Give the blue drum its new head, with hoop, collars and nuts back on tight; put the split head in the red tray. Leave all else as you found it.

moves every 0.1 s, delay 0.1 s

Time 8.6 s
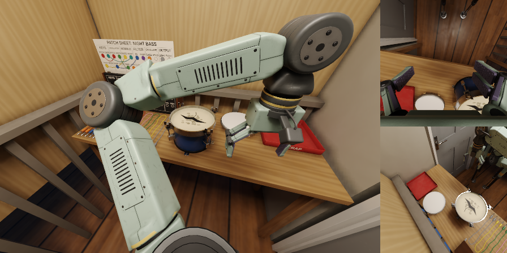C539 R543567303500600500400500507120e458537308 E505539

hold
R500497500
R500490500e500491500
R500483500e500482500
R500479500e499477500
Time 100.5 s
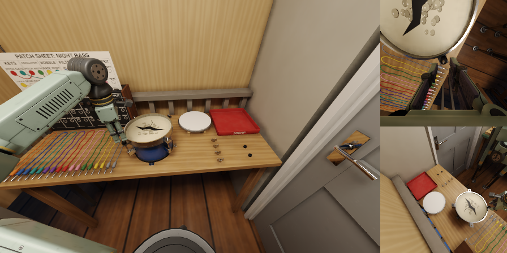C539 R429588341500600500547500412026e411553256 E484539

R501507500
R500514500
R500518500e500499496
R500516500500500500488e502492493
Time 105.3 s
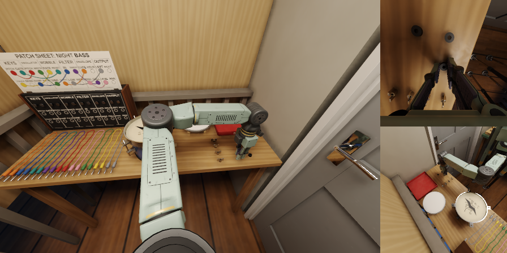C539 R562629350500600500527500404018e475562328 E484539

hold
hold
hold
hold
R499492501
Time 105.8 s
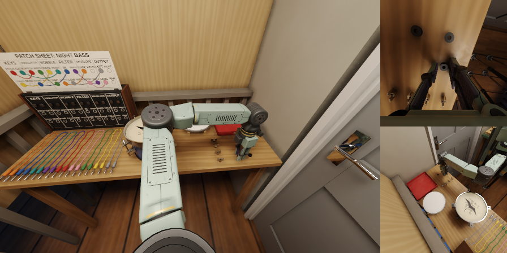C539 R562629350500600500527500404026e475562328 E484539

R496482502500499500500
R486471507500495500500
R473465513500491500500
R459465519500487500500
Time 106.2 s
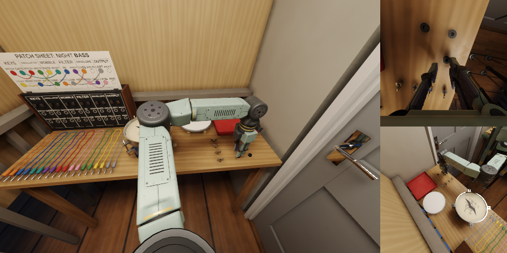C539 R557619353500600500533500406026e470557326 E484539

R449469523500484501500
R445472526500483501500
R445473526500483500500
R444472526500482500500
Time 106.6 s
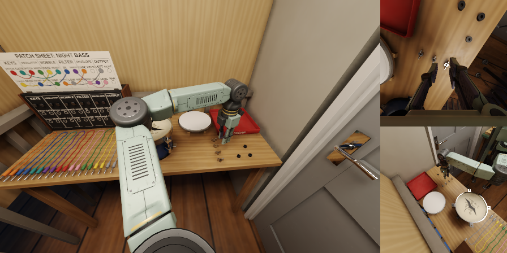C539 R535606363500600500554500416026e457552318 E484539

R445473526500482500500
R445472527500482501500
R446474525500483501500
R445475526500483501500
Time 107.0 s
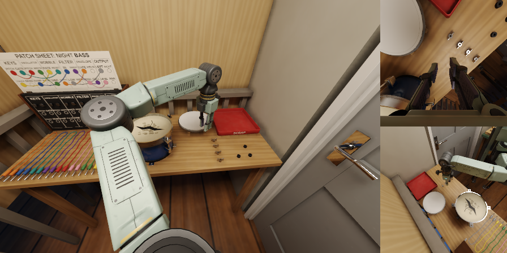C539 R513595373500600500573500432026e448547311 E484539

R443478527500482500500
R442484528500482500500
R441489527500482501500
R443495526500482501500
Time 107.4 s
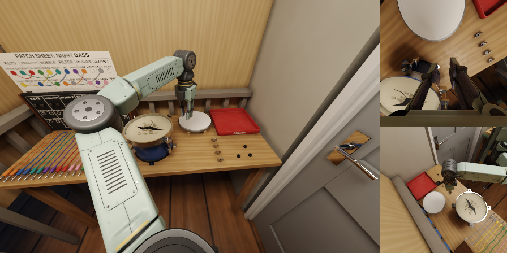C539 R489588384501600499588499453026e445546308 E484539

R448498525501483501500
R462501518501488501500
R476501512501492501500
R489501506
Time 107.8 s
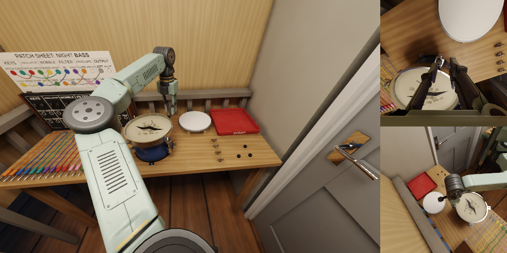C539 R472587392500600500595500470026e444547308 E484539

hold
R501500501500500500500
R501500500
hold
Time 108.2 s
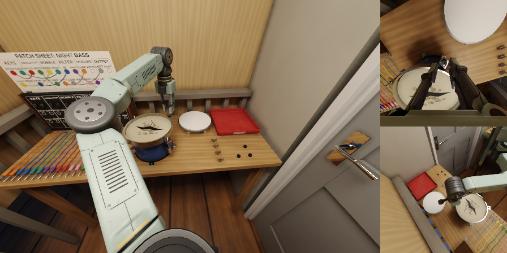C539 R471588392500600500596500471026e445547308 E484539

R500501500
R500507500
R500514500
R500518500
R500517500500500500488
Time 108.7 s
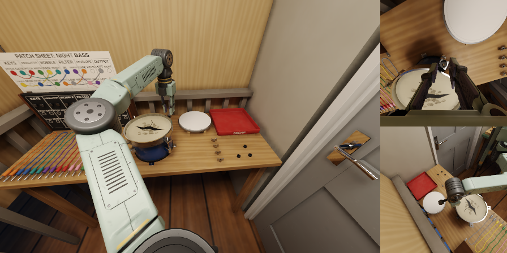C539 R471591392500600500596500471026e443549308 E484539

R500511500
hold
hold
hold
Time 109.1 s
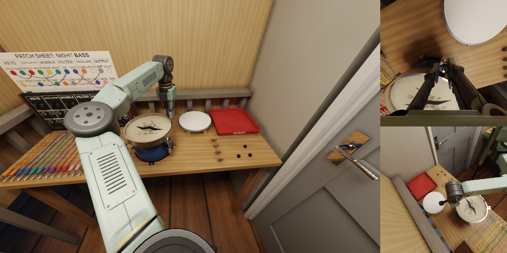C539 R471595392500600500596500471016e442550308 E484539

hold
R500499500
R500492500
R501483499
R507475498500501500500
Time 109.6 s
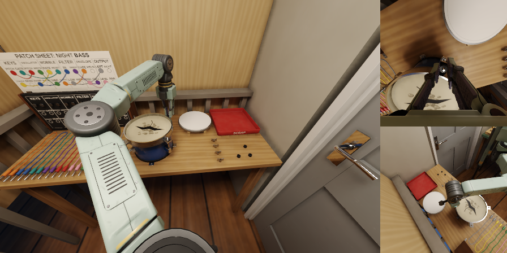C539 R471592392500600500596500471017e443549308 E484539

R516474495500503500500
R533482490500507500500
R548494486500510500500
R558505483500512500500
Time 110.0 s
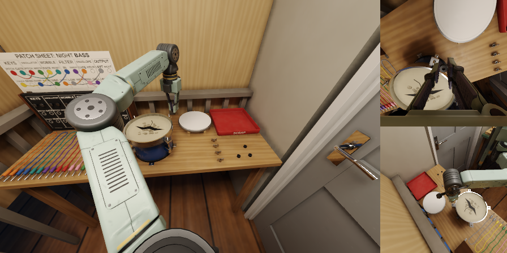C539 R487585388500600500592500461016e447545309 E484539

R562511482500513500500
R561518482500513500500
R559524482499512500500
R558528483499512500500
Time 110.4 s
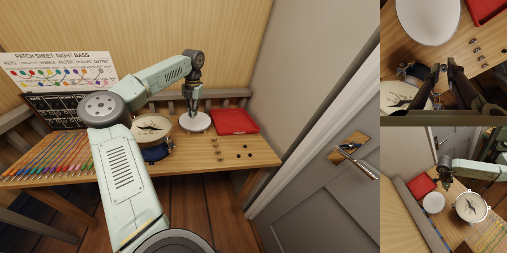C539 R511593380499600500584501445016e452546313 E484539

R559530483500512499500
R558529483500512499500
R557529482500512499500
R557530483500512500500
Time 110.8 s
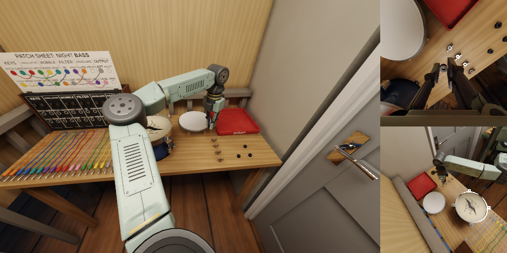C539 R532603374499600500574500433016e461550320 E484539

R556530484500512500500
R555529484500511499500
R552528484500511499500
R539526488500508499500
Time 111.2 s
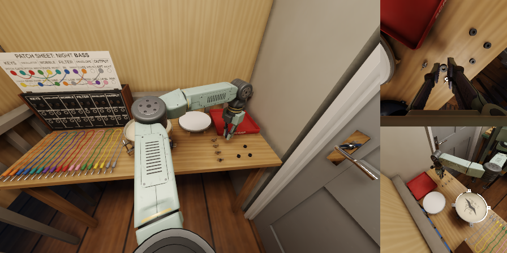C539 R555616368499600500563500422016e475556326 E484539

R524523493500505500500
R512521497
R506520498500501499500
R502518499500501499500
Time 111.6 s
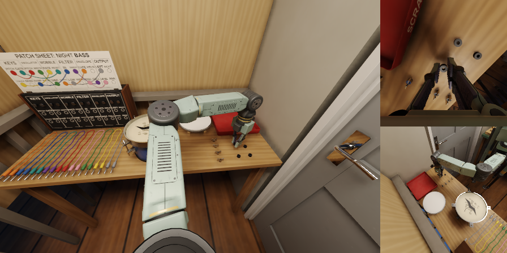C539 R562625366499600500559500419016e480560329 E484539

R500516500
R500509500
hold
R500501500
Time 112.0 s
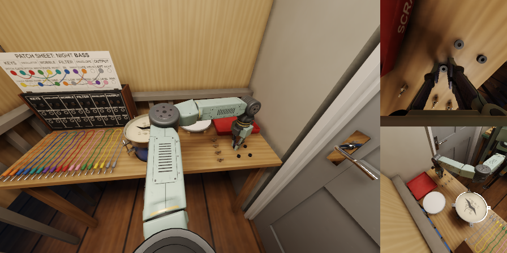C539 R562629366500600500558500419016e480562329 E484539

hold
R500501500500500500510
hold
hold
hold
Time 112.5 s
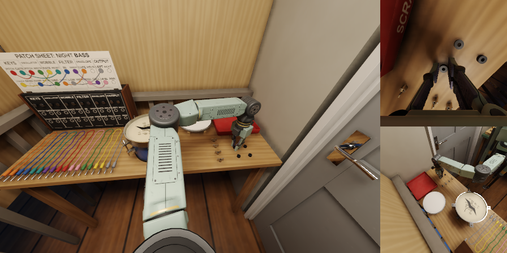C539 R562629365500600500558500419027e480563329 E484539

hold
hold
R499492500
R496482500500499500491
R485470500500496500500
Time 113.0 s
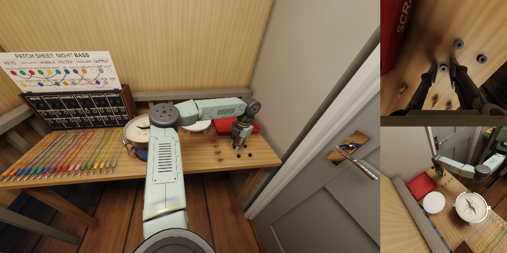C539 R562627365500600500558500419026e479561329 E484539

R471464500500494500500
R457464500500491500500
R447467500500489500500e458485482
R441469500500487500500
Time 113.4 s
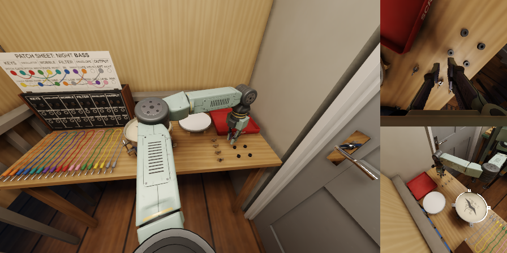C539 R549613365500600500566500425018e466553323 E484539

R441470499499487500500
R442470499499487501500
R441470500499487501500
R441471500500487501500
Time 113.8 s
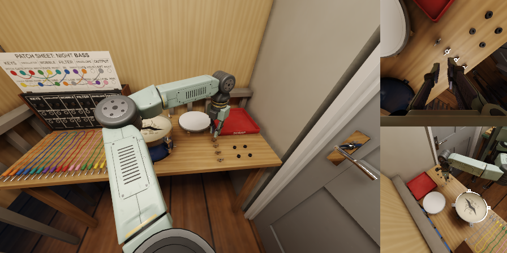C539 R525601365500600500579500438018e449547312 E484539

R440472500500487500500
R439475499499487500500
R438481499499487500500
R435489500499486501500
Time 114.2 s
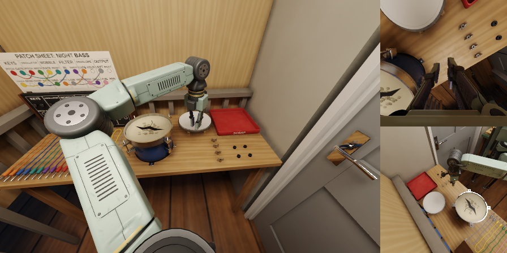C539 R500590365501600500589500454018e436544299 E484539

R434495500500486501500
R435498500500486501500
R435499499500486501500
R433500499500485501500
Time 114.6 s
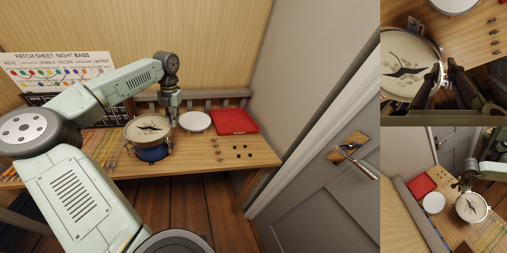C539 R473587364500600500596500473018e427544287 E484539

R433501499500485500500
R433500500500486500500
R434500500500486501500
R437500499500486501500
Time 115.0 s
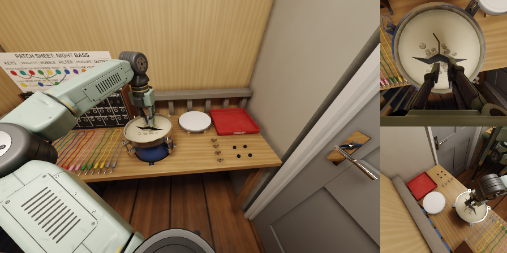C539 R446587364500600500600500493018e421546278 E484539

R444500499500488501500
R457500500500491501500
R473500500500494501500
R488500501
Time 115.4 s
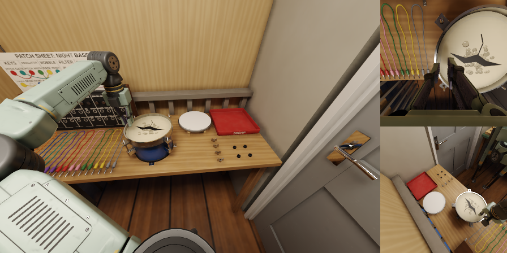C539 R425587363500600500600500508018e419547276 E484539

hold
R500500500500500500500
hold
R500501500
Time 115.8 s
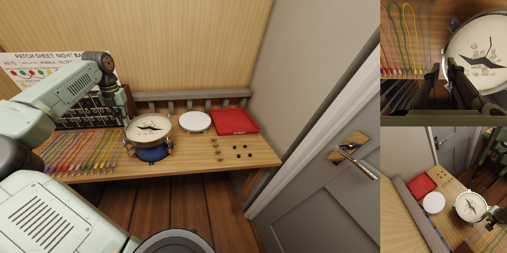C539 R423587363500600500599500510018e419547275 E484539

R500507500
R500514500
R500518500
R500517500500500500482
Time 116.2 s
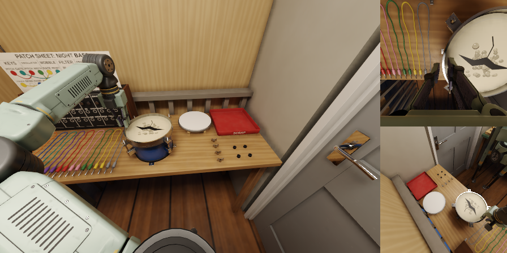C539 R423592363500600500599500510018e418549275 E484539

R500511500
hold
hold
hold
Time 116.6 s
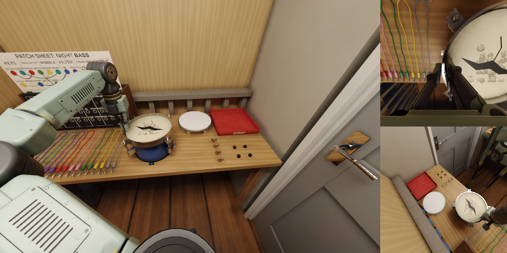C539 R423595363500600500599500510007e418550275 E484539

hold
hold
R499496499500500498500
R499491499501500495500
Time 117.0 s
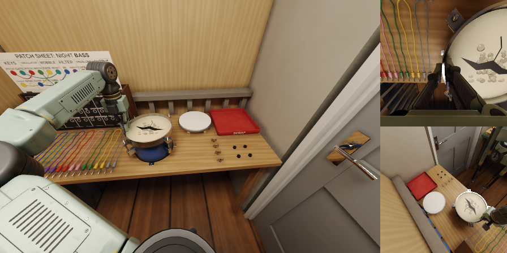C539 R423595363500600500599500510006e418550275 E484539

R500483500501500495500
R501476500500500496500
R506469500500500497500
R514467499500500497500
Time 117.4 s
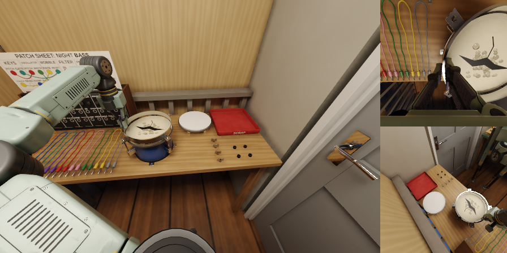C539 R423588363505600500599495510006e419548275 E484539

R531477498
R548491498
R560500497
R566501496
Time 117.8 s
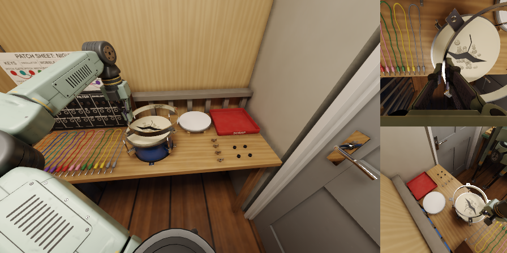C539 R437581363505600500599495510006e422543276 E484539

R568500496
R569500497
R569501496e510501520
R567502496e510510526
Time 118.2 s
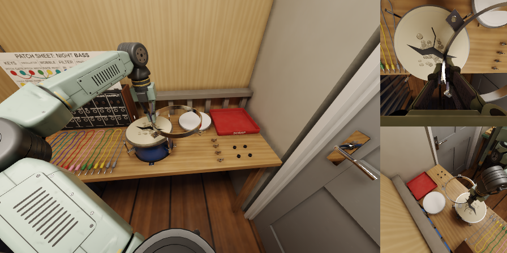C539 R465581361505600500599495511006e426541282 E484539

R566506496e513508527
R568511497e517503527
R564518497e517512531
R561525497501501498500e517519533
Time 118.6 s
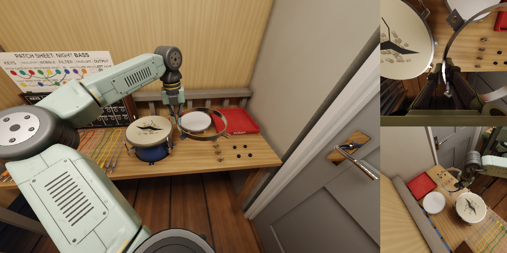C539 R492585360505600500599495511006e433543294 E484539

R559530497e519518531
R560532497
R559533497
R559533497
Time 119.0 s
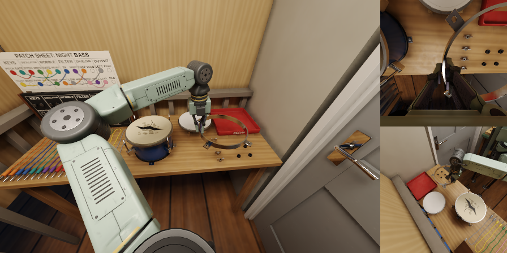C539 R517597359505600501599495510006e443548307 E484539

R559533497
R557532498
R549530498
R537527499
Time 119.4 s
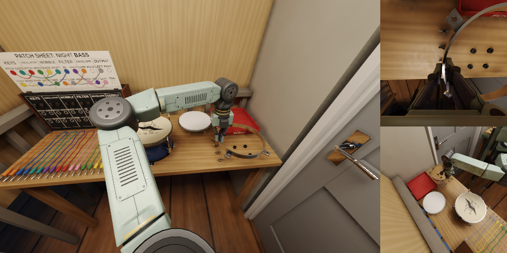C539 R540611358505600501599495510007e457552318 E484539

R523523500
R513519500
R505517501500500499500
R502517500
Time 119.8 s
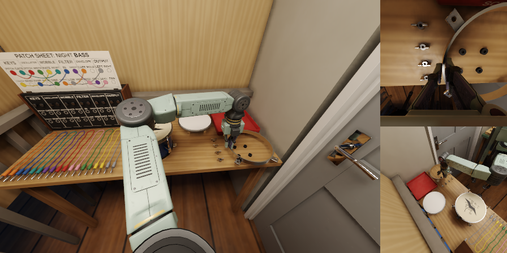C539 R550621357505600501599495510007e463556322 E484539

R500516500
R500513500
R500507500
R500502500
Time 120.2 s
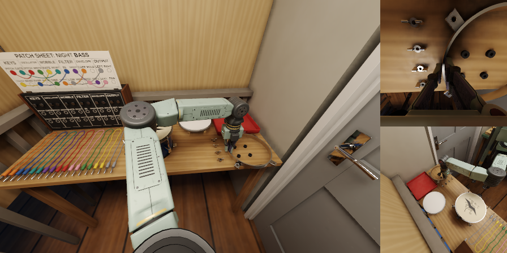C539 R550627357505600501599495510007e463558323 E484539

R500501500500500500500
hold
hold
R500501500500500499511
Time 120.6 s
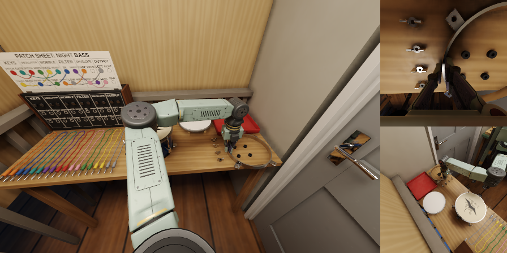C539 R550627357505600501599495510006e463558323 E484539

hold
hold
hold
R500500500
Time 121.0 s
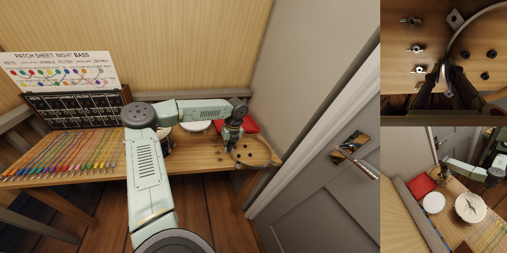C539 R550627357505600500599495510018e463558323 E484539

hold
hold
R500491500
R499481501501501500500
R495470505505505499500
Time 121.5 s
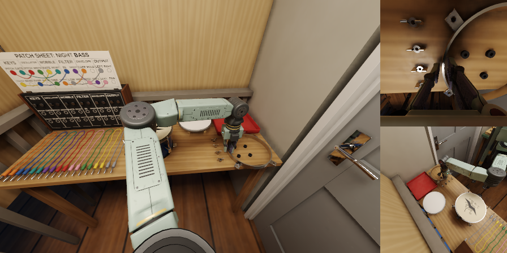C539 R549622358506600502599494509018e463556323 E484539

R489465511509511497510
R480469519516518496500e469493483
R474477526523523495500
R471484528526525496500
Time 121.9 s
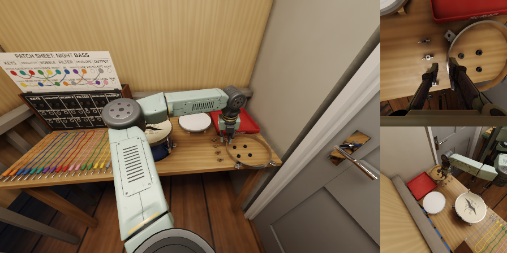C539 R542612365513597521598490484028e451553316 E484539

R470485528527525498500
R467484526529525500500
R464483522530523500500
R461481516529521501500
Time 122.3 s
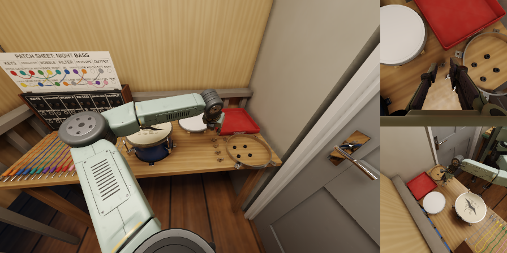C539 R529605375527582550586503450028e432558302 E484539

R456479509528519500500
R449476498525516498500
R445474485520513496500
R446474473513509493500
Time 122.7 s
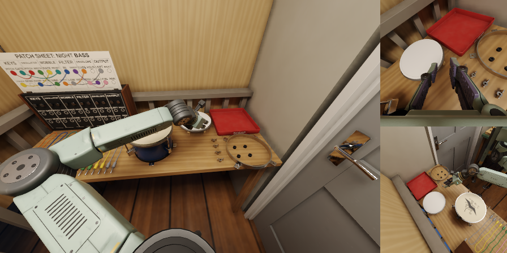C539 R506594373544558569572523435028e413569277 E484539

R448476466507506491500
R450477463504504489500
R450478461502504489500
R450478460502505489500
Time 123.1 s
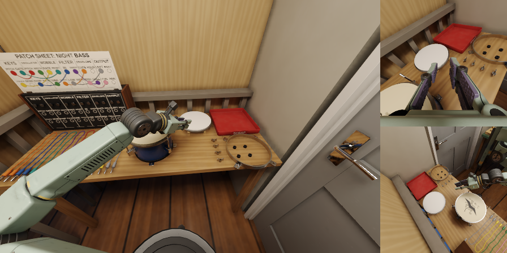C539 R488585360554547570571518432028e406584246 E484539

R450477460502505489500
R451478462501505488500
R450479462500505487500
R447482464497503483500
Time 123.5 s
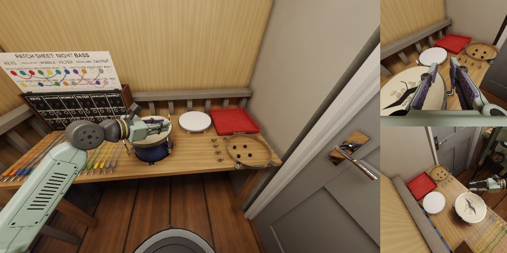C539 R467576344564536568570509429028e409602228 E484539

R443487469492501479500
R440496477483499472500
R437505485475498465500
R438513495467497461500
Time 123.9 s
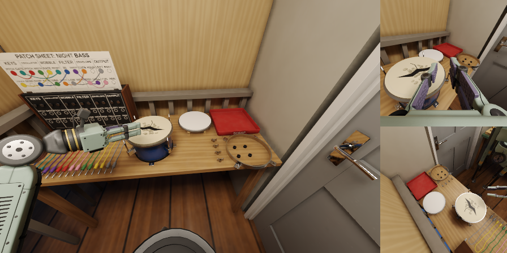C539 R443573333574522564567470433028e413610220 E484539

R440519502462497459500
R444523507458497459500
R447526510457498460500
R456529513461500465500
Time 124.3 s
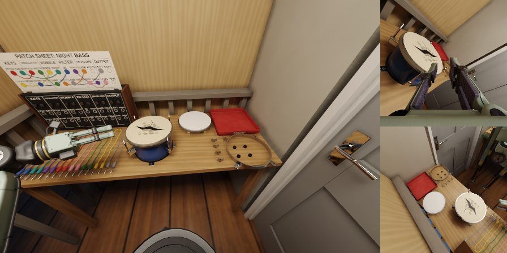C539 R419582334580511559534411469028e411606224 E484539

R467533516466502469500
R489538520478504479500
R507540523489505487500
R519531521497504494500
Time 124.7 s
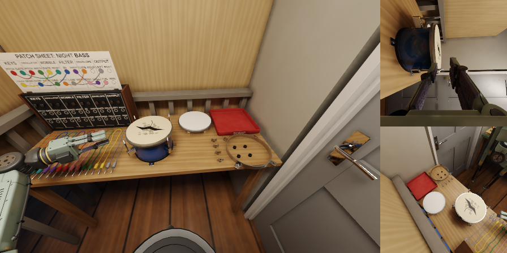C539 R412596342585502553502400499028e410607235 E484539

R521519518
R520507514e501504503
R520503512500500500500e500501501
R519501511e501502501
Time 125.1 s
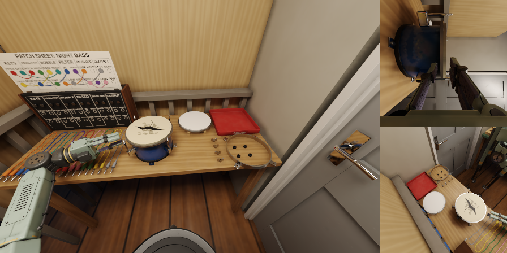C539 R420601348586500551500400500028e411610238 E484539

R515500509
R509500505
hold
hold
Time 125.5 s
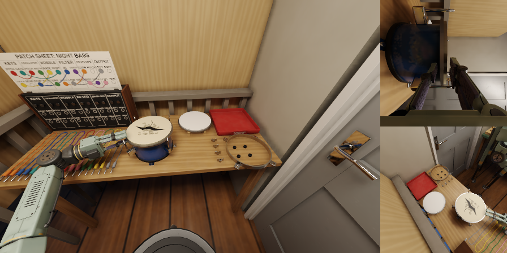C539 R424602351586500551500400500028e411612238 E484539

R500500500
R500500500500500500472
hold
R500499501
hold
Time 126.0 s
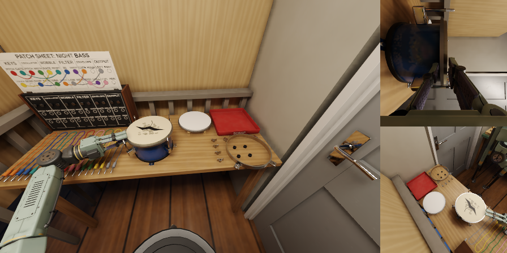C539 R425602351586500551500400500016e411611238 E484539

hold
hold
R500498500
R501492500501500499500
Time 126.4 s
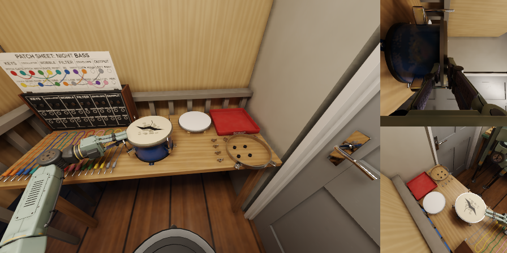C539 R425601351586500551500400500015e411611238 E484539

R501483500501500498500
R501470500502500496500
R502459501503500495500
R511458504503498495500
